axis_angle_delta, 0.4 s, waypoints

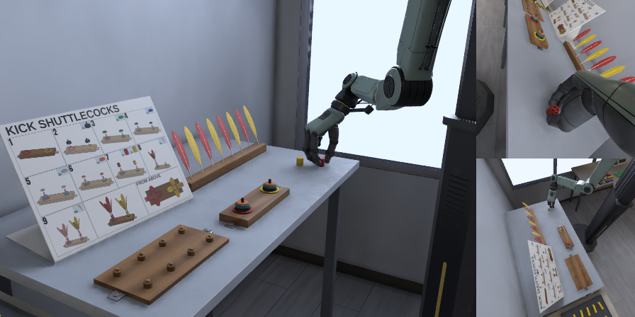R 475 -46 864, 0 0 -100, 20 98 0, 17, tips 20 35 149, 31 71 150, 8 72 150, -13 48 80. Base. Camera -632 946 1344, 81 -49 -31, -52 -85 1

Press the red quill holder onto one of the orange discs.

position: -0.1 0.3 1.3; gripper: 0.0; thumb: 0.2 2.2 -0.7; index: -0.1 -0.8 -0.4; middle: 0.0 -1.0 -0.5; ring: 0.0 0.0 -0.6
base: 0.0 0.0 0.0
